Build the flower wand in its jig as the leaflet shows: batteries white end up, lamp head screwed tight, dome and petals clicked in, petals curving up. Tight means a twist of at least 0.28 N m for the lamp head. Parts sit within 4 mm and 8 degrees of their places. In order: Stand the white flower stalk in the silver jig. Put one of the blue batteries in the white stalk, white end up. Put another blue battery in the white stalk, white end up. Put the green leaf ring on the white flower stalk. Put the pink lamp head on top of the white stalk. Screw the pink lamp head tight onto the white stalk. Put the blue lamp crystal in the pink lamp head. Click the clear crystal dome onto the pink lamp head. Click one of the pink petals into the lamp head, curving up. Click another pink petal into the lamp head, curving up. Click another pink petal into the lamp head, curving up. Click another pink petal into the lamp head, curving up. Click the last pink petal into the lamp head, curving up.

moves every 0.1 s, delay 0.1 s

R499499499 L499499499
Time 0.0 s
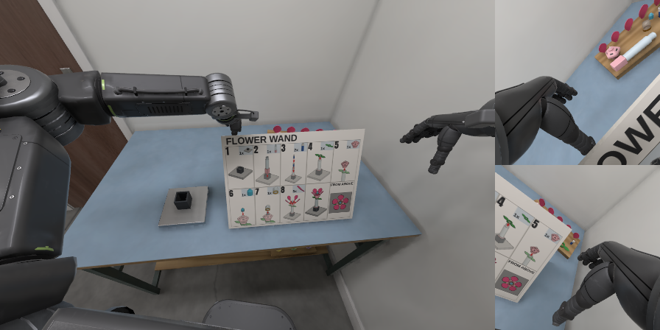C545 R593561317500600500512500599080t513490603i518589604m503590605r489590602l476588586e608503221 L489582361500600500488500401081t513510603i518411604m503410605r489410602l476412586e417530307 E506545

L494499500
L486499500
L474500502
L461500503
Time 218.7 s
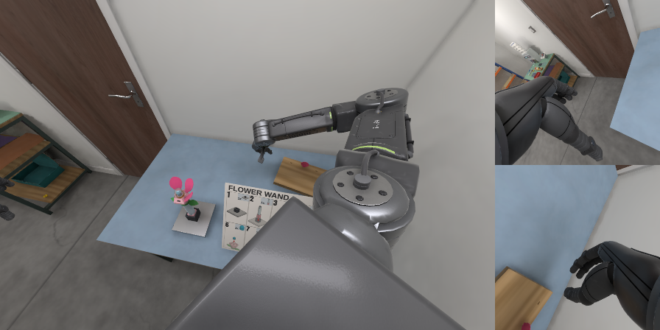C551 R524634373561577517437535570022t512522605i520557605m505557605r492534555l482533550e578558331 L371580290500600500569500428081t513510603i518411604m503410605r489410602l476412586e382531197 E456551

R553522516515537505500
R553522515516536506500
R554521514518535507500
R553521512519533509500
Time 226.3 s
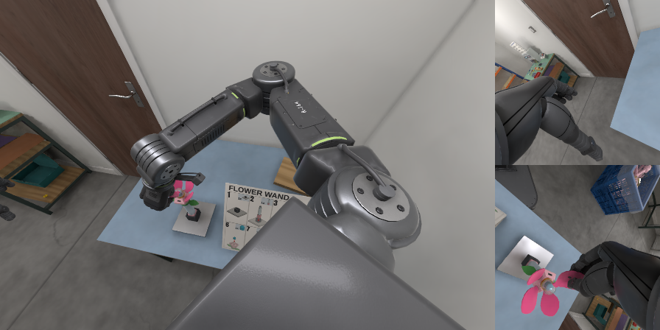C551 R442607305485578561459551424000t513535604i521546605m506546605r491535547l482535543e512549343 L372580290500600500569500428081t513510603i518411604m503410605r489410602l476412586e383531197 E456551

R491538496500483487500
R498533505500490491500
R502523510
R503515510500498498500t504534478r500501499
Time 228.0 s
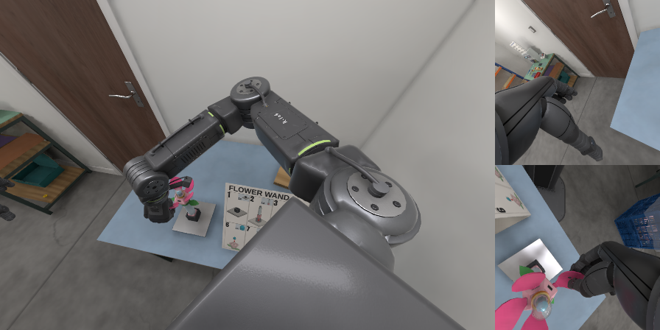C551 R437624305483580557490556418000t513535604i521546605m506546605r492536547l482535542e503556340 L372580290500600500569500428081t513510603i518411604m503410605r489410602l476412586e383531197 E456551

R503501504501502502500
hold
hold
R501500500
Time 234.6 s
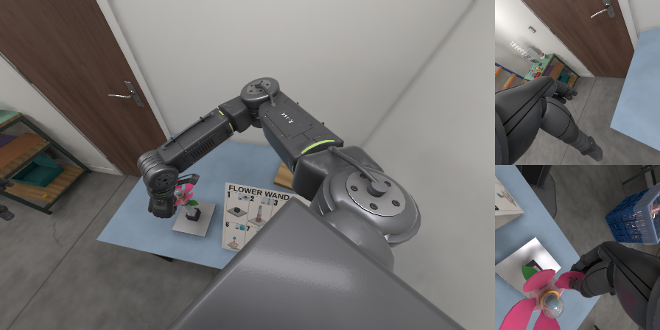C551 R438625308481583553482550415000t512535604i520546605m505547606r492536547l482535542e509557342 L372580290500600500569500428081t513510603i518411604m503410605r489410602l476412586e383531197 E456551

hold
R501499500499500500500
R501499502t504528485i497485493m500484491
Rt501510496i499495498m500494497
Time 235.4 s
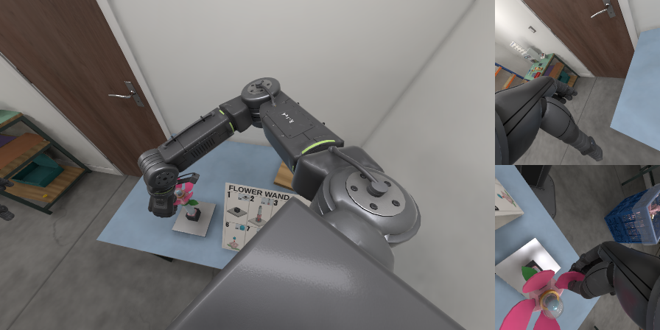C551 R438625308481583552482549415003t512533604i520548605m505549606r492536547l482535542e509557342 L372580290500600500569500428081t513510603i518411604m503410605r489410602l476412586e383531196 E456551

R503492495t500494500i500505500m500505499r500499501l500499501
R504489493t501491500i499508500m500507499l501498502
R504486491i500506500m500505499r500500504l500499503
R504486491i500503500m501502500r500499503l500499503
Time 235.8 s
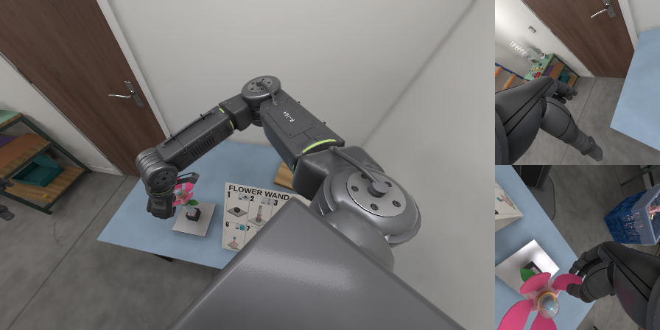C551 R439622306481583552482549415018t512525604i520555605m505556605r492535548l482534544e509556342 L372580290500600500569500428081t513510603i518411604m503410605r489410602l476412586e383531197 E456551

R504487492r500499506l500499505
hold
Rr500500504l501500503
hold
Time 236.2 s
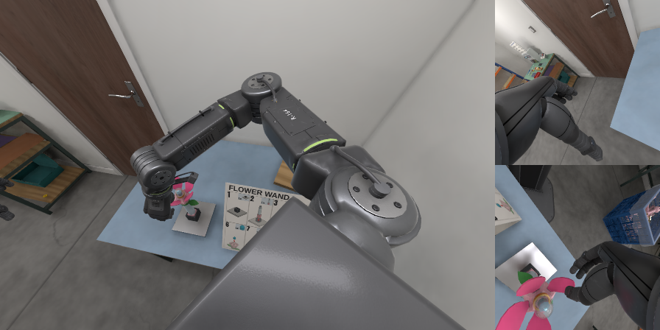C551 R440618304481583552482549415020t512524604i520556605m506556605r492534555l482533549e509554343 L372580290500600500569500428081t513510603i518411604m503410605r489410602l476412586e383531197 E456551

R501499499r500500501
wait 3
R501499503496505504500t500498501i500501500m500501500
R500499508492511508500
R500499514485519513500t500499500
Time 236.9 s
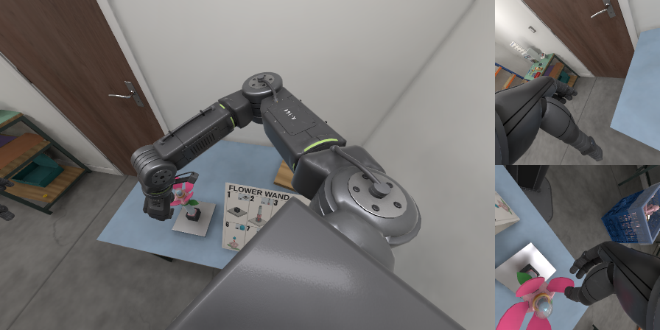C551 R440618305481584551479547414021t512523605i520556605m506556605r492534555l482533550e510554343 L372580290500600500569500428081t513510603i518411604m503410605r489410602l476412586e383531197 E456551

R500499519480525517500
R501499523476530521500
R502498526474532523500
R504497528473533524500e559520499
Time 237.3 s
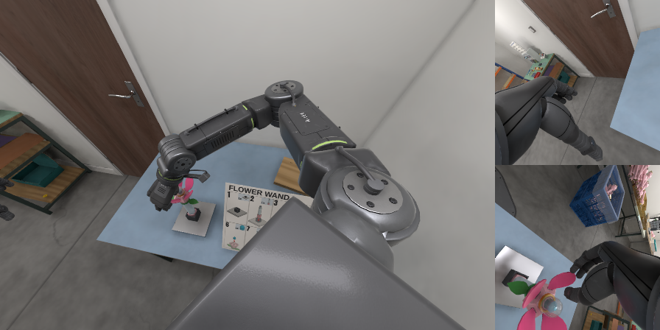C551 R439618311475591534443514419023t512522604i521560606m506557605r492534555l482533550e528562346 L372580290500600500569500428081t513510603i518411604m503410605r489410602l476412586e382531197 E456551

R505497532472533523500i499496499
R508498536471532523500i497491499
R512498538470531522500i499495499
R518496539470531521500i500499500
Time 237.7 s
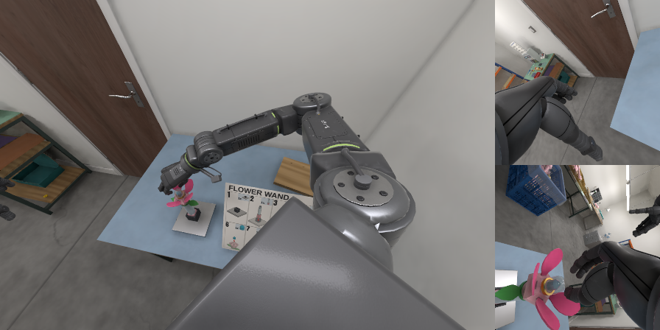C551 R440617321460590515419473449021t512522604i520556605m506557605r492534555l482533550e547568343 L371580290500600500569500428081t513510603i518411604m503410605r489410602l476412586e383531196 E456551

R523496540469530520500i500501500
R528497542470529517500
R532500544471529514500i500501500
R535503546474528511500
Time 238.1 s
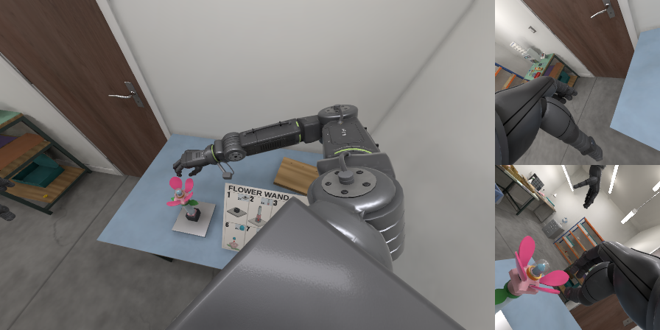C551 R448616335445583501417445493022t512522604i520556605m506557605r492534555l482533550e563573337 L371580290500600500569500428081t513510603i518411604m503410605r489410602l476412586e382531197 E456551

R538506546476526508500
R541508544479525505500
R543510542481524503500
R545512539484524501500
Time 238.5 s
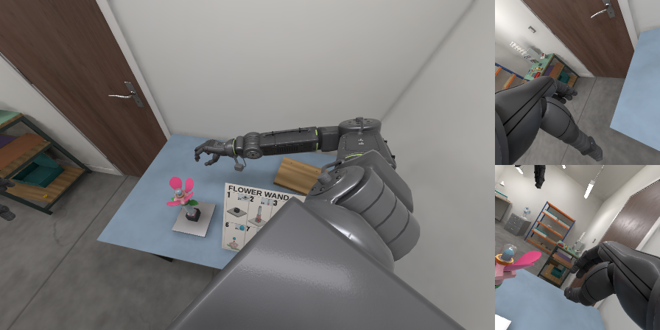C551 R459617348439579497424442528022t512522604i520557605m506557605r492534555l482533550e572576330 L371580290500600500569500428081t513510603i518411604m503410605r489410602l476412586e382531197 E456551

R549514538486525499500
R553516535487525497500
R558518533488526496500
R564518529489526495500
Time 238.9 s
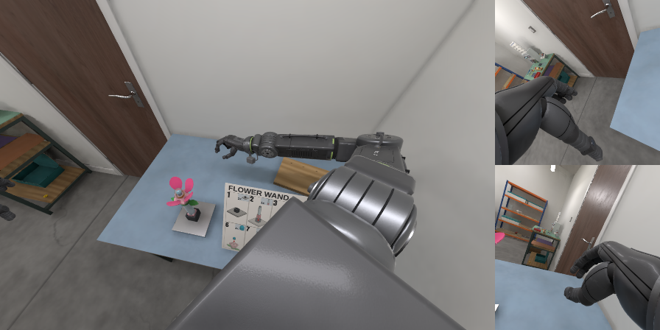C551 R475622361439579500435450557022t512522604i520557605m506557605r492534555l482533550e582580321 L371580290500600500569500428081t513510603i518411604m503410605r489410602l476412586e382531197 E456551

R569518526490527494500
R574516521492527493500
R577515517492527493500
R579514513493527492500
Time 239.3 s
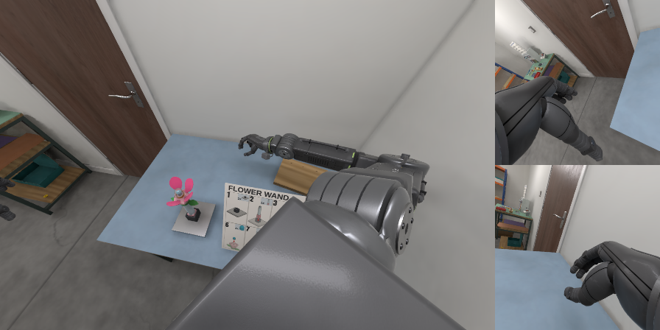C551 R501628370446584509455462581022t512522604i520557605m506557605r492534555l482533550e593586302 L371580290500600500569500428081t513510603i518411604m503410605r489410602l476412586e382531197 E456551

R580513511493526493500
R581512508494526492500
R581511505494525492500
R581511502495525492500
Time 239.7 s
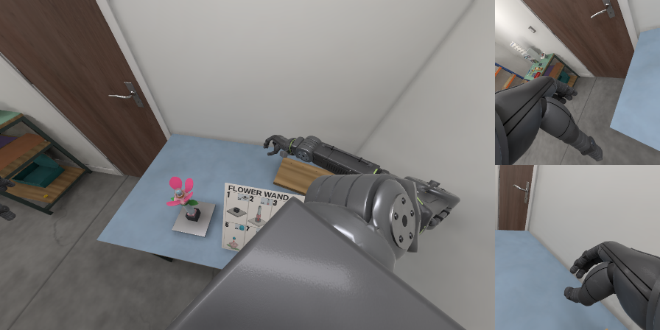C551 R528632374456588517479472593022t512522604i520557605m506557605r492534555l482533550e598589286 L371580290500600500569500428081t513510603i518411604m503410605r489410602l476412586e382531197 E456551

R581511500495525493500
R582511498496525493500e500511461
R582512496496525493500e496513464
R581512493496524493500e493516466
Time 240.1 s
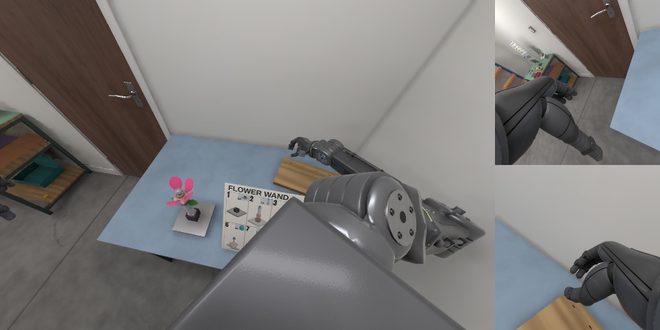C551 R555636374469592523504477597022t512522604i520557605m506557605r492534555l482533550e598591274 L371580290500600500569500428081t513510603i518411604m503410605r489410602l476412586e382531197 E456551

R581513491496523493500e489519469
R580515488497522493500
R580517487497521492500
R579520484498520491500
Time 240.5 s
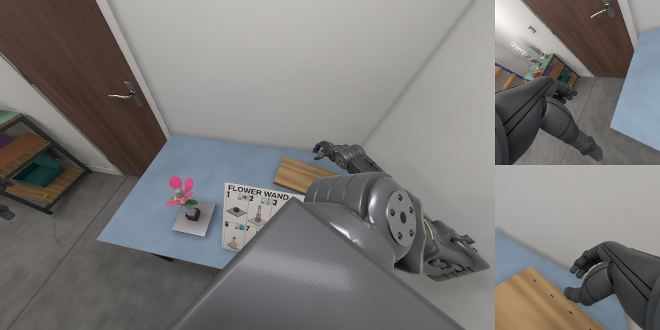C551 R582640372482595526527480594022t512522604i520557605m506557605r492534555l482533550e596595264 L371580290500600500569500428081t513510603i518411604m503410605r489410602l476412586e382531197 E456551

R578522483498518490500
R575526480498515489500
R572531480498512488500
R562535481498508487500
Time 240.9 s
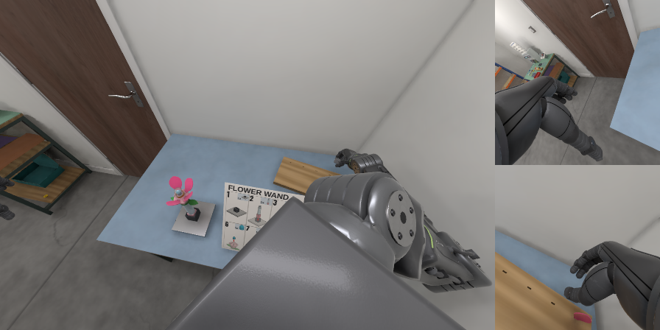C551 R608648366497597526541478589022t512522604i520557605m506557605r492534555l482533550e594596261 L371580290500600500569500428081t513510603i518411604m503410605r489410602l476412586e382531197 E456551

R551536484498504487500
R533534489498502490500
R518530494
R507521497
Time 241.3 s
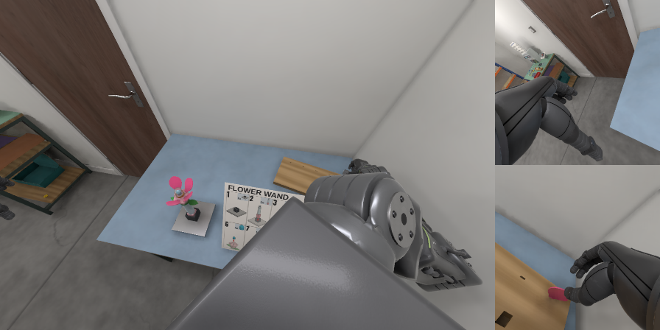C551 R621660363509597524541475588022t512522604i520557605m506557605r492534555l482533550e592599263 L371580290500600500569500428081t513510603i518411604m503410605r489410602l476412586e382531197 E456551

R503510498500500498500
R501503498500500499500
hold
hold
hold
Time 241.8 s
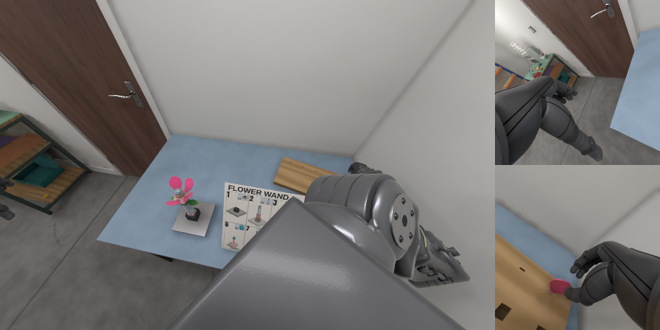C551 R622663362511597523541474588022t512522604i520557605m506557605r492534555l482533550e591601263 L371580290500600500569500428081t513510603i518411604m503410605r489410602l476412586e382531197 E456551

hold
R499500499
hold
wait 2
R501506500
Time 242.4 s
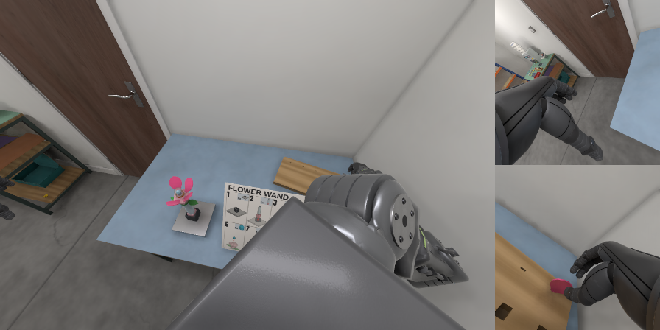C551 R622663362511597523541474588022t512522604i520557605m506557605r492534555l482533550e591601263 L371580290500600500569500428081t513510603i518411604m503410605r489410602l476412586e382531197 E456551

R502513502
R502517503
R502517504t500502500i500498500m500497500
R502514503t500504500i500496500m500494500
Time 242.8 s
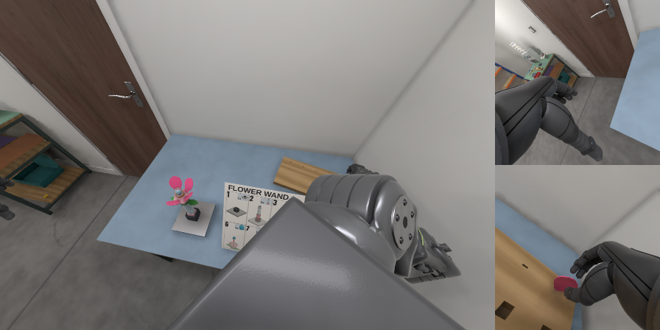C551 R623668363511597523541474588021t512522604i520556605m506557605r492534555l482533550e590602266 L371580290500600500569500428081t513510603i518411604m503410605r489410602l476412586e382531197 E456551

R501510501t500504500i500496500
R501506500t500504500i500495500m500494500
Rt500504500i500495500m500494500
Rt500504500i500495500m500494500
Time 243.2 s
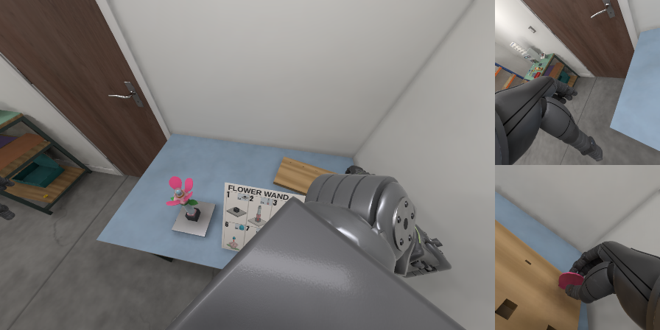C551 R623671364511597523541474588010t513527604i520551605m506549606r492534555l482533550e589603268 L371580290500600500569500428081t513510603i518411604m503410605r489410602l476412586e382531197 E456551

R500500500t500504500i500495500m500494499
Rt500504500i500495500m500498499
Rt500504500i500495500m500500499
Rt501506498i499497499m499496498
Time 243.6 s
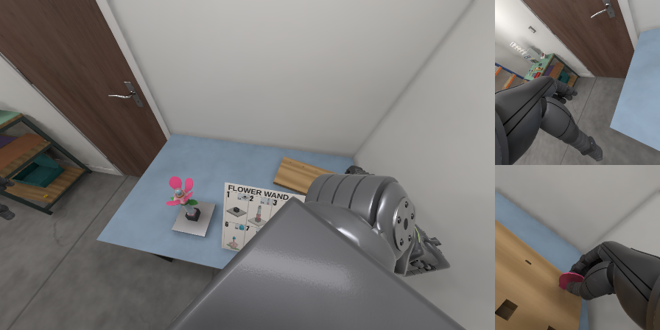C551 R623671364511597523541474588003t513530605i520546606m506546605r492534555l482533550e589604269 L371580290500600500569500428081t513510603i518411604m503410605r489410602l476412586e382531197 E456551

Rt502521491i498490495m499488494r500500498l500500499
R500496499t505533481i496484491m498482490l500500498
R500490499t506536477i495482490m497481488r500500497
R500478498i495482490m496481488l501500498
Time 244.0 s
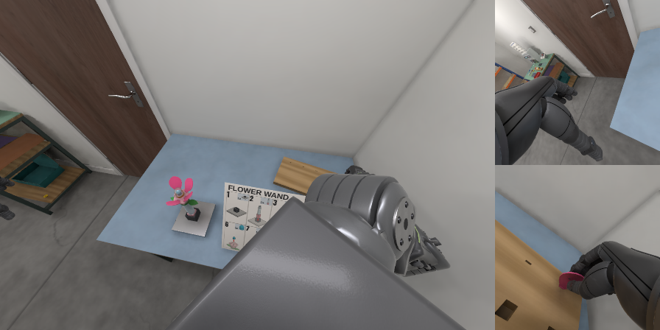C551 R623670364511597523541474588000t513533604i520544605m506545605r492534553l482533548e589603268 L371580290500600500569500428081t513510603i518411604m503410605r489410602l476412586e382531197 E456551

R500465498500499500500r500500498l501500498
R490460503498492497500r500500498
R471466510495481493500r500500498l500500498
R451477517493472491500e524465513
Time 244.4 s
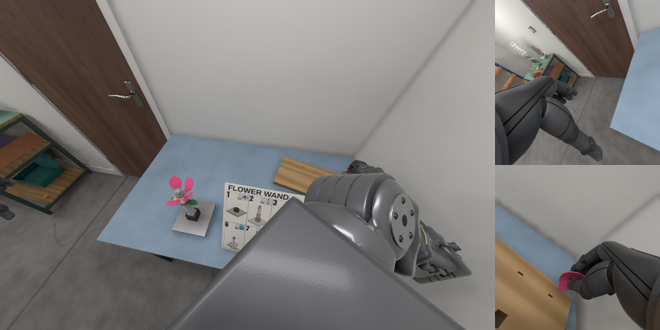C551 R620658366512597522533475591000t513533604i520545605m505545605r492534551l483533546e594597265 L371580290500600500569500428081t513510603i518411604m503410605r489410602l476412586e382531198 E456551

R436488520494468492500r500500498l500500498e520468521
R428494521495468495500e515473528
R424497520496470497500e510479532
R422498519498471498500i495481490r500501498l500501499
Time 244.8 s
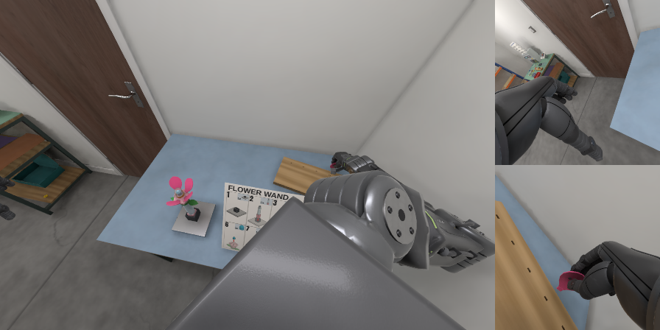C551 R600655372513597520501479598000t513533604i520545605m505545605r492534549l482533544e599590270 L371580290500600500569500428081t513510603i518411604m503410605r489410602l476412586e382531197 E456551

R421498517499472500500
R421498515500473501500
R421498513501473502500
R420498512502474503500t505534478r499501499l500501500
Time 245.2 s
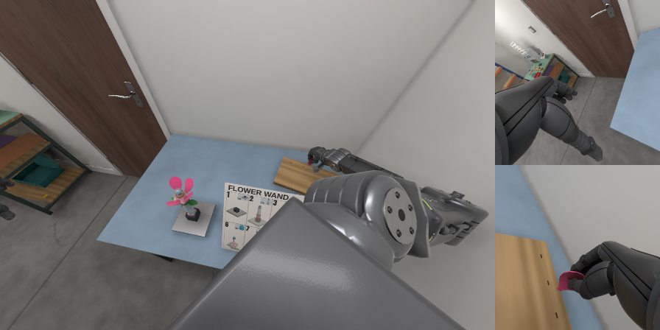C551 R571655379507597523466481592000t513533604i520545605m505545605r492535547l482534543e600585285 L371580290500600500569500428081t513510603i518411604m503410605r489410602l476412586e382531197 E456551

R420497510503475504500
R420496507503476505500
R421495505504477506500
R421493502505478506500
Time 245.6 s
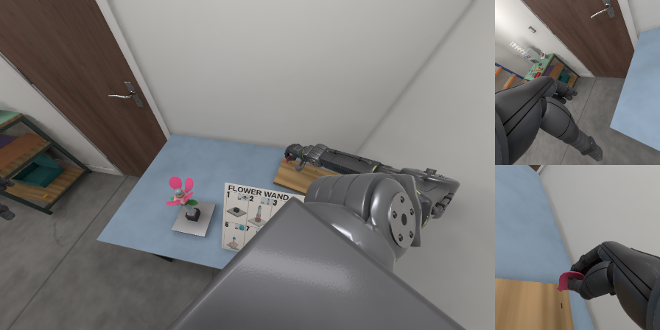C551 R547655382497596526445477580000t513533604i520545605m505545605r491536547l482535543e597584294 L371580290500600500569500428081t513510603i518411604m503410605r489410602l476412586e382531197 E456551

R421492500505479507500
R422490497505479508500
R423488495505479509500
R424486492504480509500
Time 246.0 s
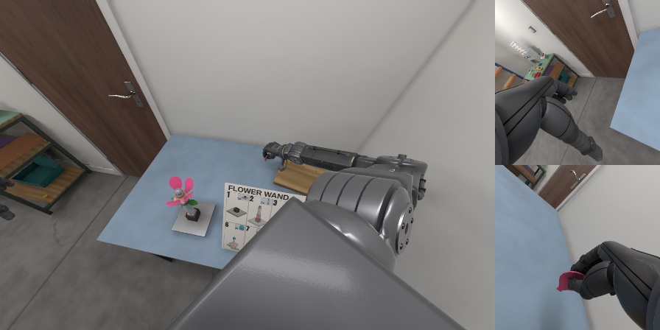C551 R516652382481594529428467561000t513533604i520545605m505545605r491536547l482535543e589585309 L371580290500600500569500428081t513510603i518411604m503410605r489410602l476412586e382531197 E456551

R425484490504481509500
R427482487503482509500
R428481485503483509500
R429480482502484509500
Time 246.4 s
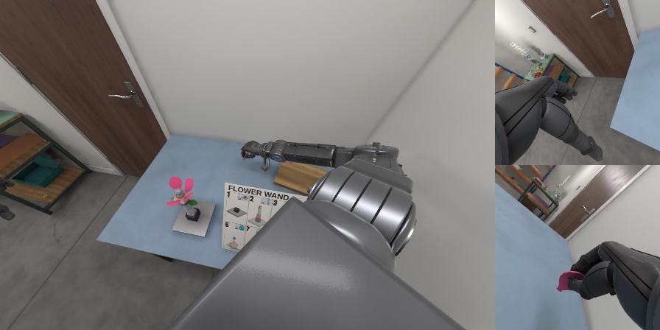C551 R494648380468591528421458545000t513533604i520545605m505545605r491536547l482535543e582586317 L371580290500600500569500428081t513510603i518411604m503410605r489410602l476412586e382531197 E456551

R430479480502484508500
R431478477501484507500
R432476475501484505500
R433476472500484504500
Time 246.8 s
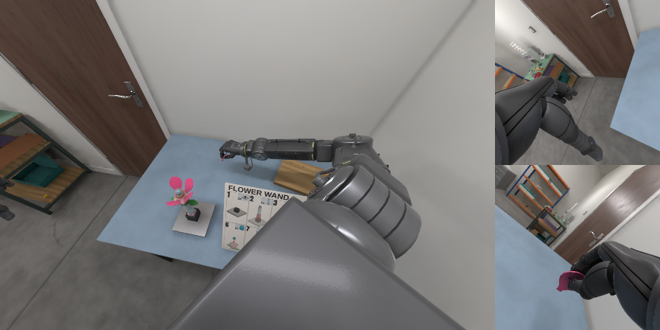C551 R470641373456587522418451530000t513533604i520545605m505545605r491536547l482535543e571586326 L371580290500600500569500428081t513510603i518411604m503410605r489410602l476412586e382531197 E456551

R433476468500483502500
R435475464500483501500
R436475461500483498500
R438475456500483495500
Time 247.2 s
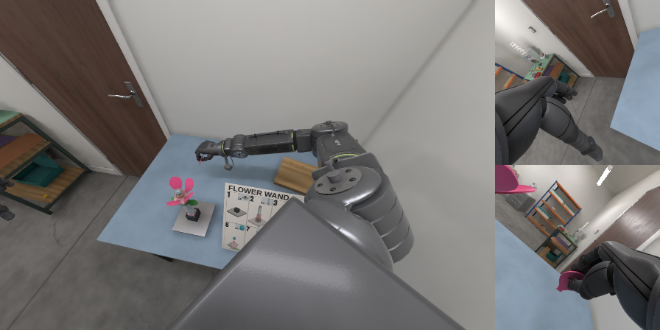C551 R444633361451586512415449512000t513533604i520545605m505545605r491536547l482535543e553581337 L371580290500600500569500428081t513510603i518411604m503410605r489410602l476412586e382531197 E456551

R439474452500483492500
R443475448500483487500e436463518
R447475445501484481500e430458513
R453477444501486475500e425456506
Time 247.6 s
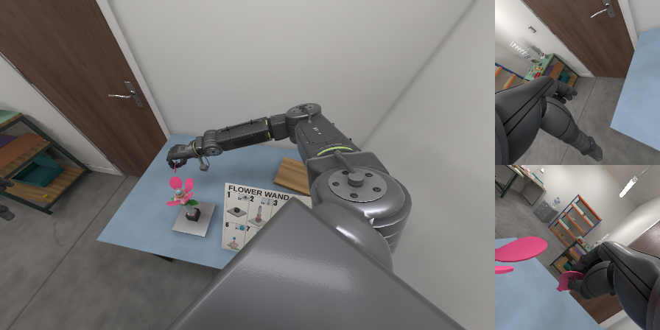C551 R424625344461592503408461495000t513533604i520545605m505545605r491536547l482535543e533570344 L372580290500600500569500428081t513510603i518411604m503410605r489410602l476412586e382531196 E456551

R461480444502488469500e425456498
R473483447502490464500
R484487453503493461500
R495491460504496461500
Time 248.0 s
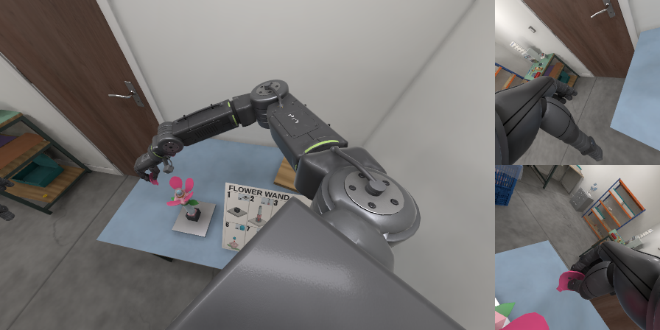C551 R415621329493600501402493484000t513534604i520545605m505545605r491536547l482535543e515559344 L372580290500600500569500428081t513510603i518411604m503410605r489410602l476412586e383531196 E456551

R504495469505499463500t505534479i495480489r500501500
R511499476505501466500
R515502483506502469500
R517505489505503474500
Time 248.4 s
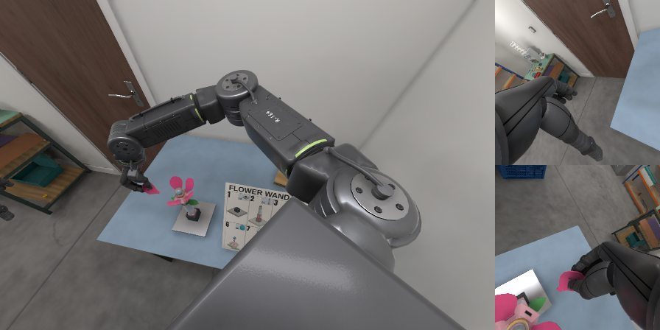C551 R418619318539592507410540484000t512533604i519545605m505545605r491536547l482535543e492551335 L372580290500600500569500428081t513510603i518411604m503410605r489410602l476412586e383531197 E456551

R519508494504502481500
R516508497502501488500
hold
hold
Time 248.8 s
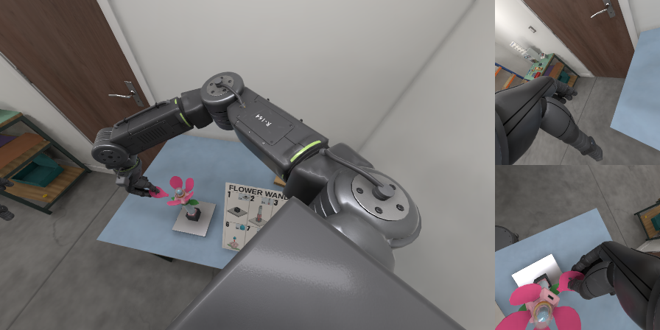C551 R423621317555583509418556486000t512534604i519545605m505545605r491536547l482535543e488551332 L372580290500600500569500428081t513510603i518411604m503410605r489410602l476412586e383531197 E456551

hold
R502500500
hold
R502500500
R505502500
R507504501e501500501
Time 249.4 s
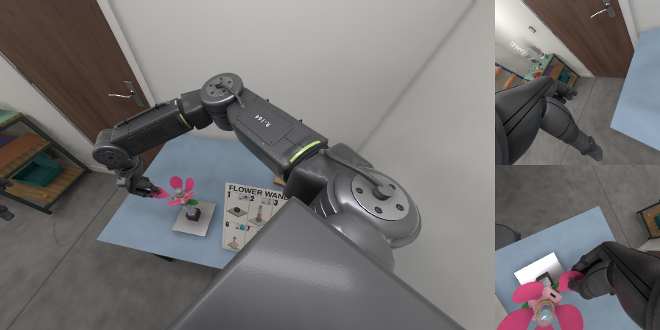C551 R424622317555583509418556486000t512534604i519545605m505545605r491536547l482535543e488551332 L372580290500600500569500428081t513510603i518411604m503410605r489410602l476412586e383531197 E456551

R507504501
hold
hold
hold
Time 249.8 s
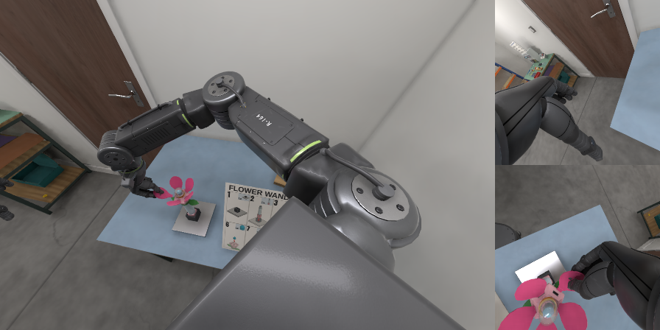C551 R425623317555583509418556486000t512534604i519545605m505545605r491536547l482535543e489550333 L372580290500600500569500428081t513510603i518411604m503410605r489410602l476412586e383531196 E456551

hold
hold
R502499500
hold
hold
R505501501
R507502502499500500500
R507502502
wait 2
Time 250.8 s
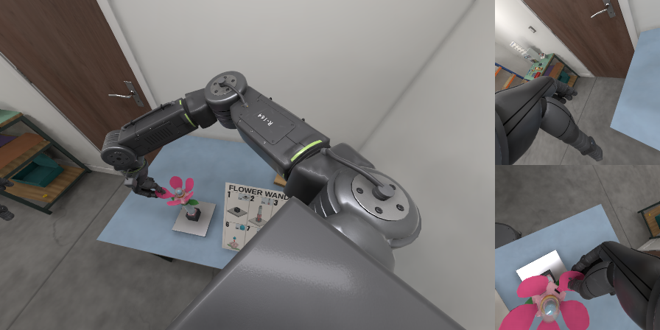C551 R427624318555583508418556486000t512534604i519545605m505545605r491536547l482535543e491551334 L372580290500600500569500428081t513510603i518411604m503410605r489410602l476412586e383531196 E456551

hold
R501500499
R502501499
R503502499
R505503500
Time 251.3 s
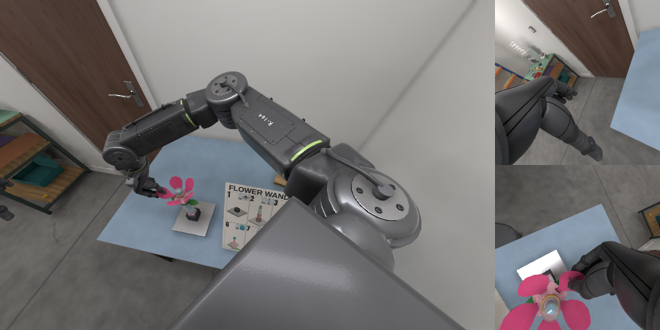C551 R427624317555583508418556486000t512534604i519545605m505545605r491536547l482535543e491551334 L372580290500600500569500428081t513510603i518411604m503410605r489410602l476412586e383531197 E456551

R506503500
R505502500
R504501500
hold
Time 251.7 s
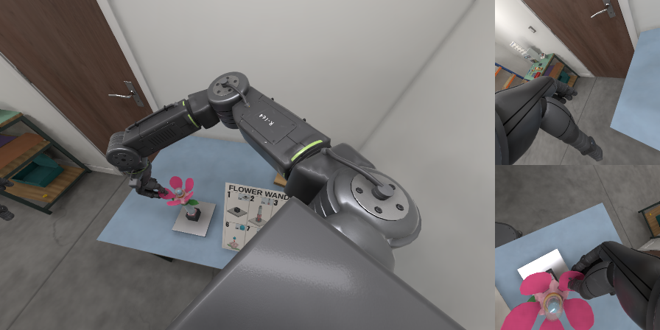C551 R428625318555583508418556486000t512534604i519545605m505545605r491536547l482535543e492551334 L372580290500600500569500428081t513510603i518411604m503410605r489410602l476412586e383531196 E456551

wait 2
R505501500499499500500
R508503500
R510504501
R510504501
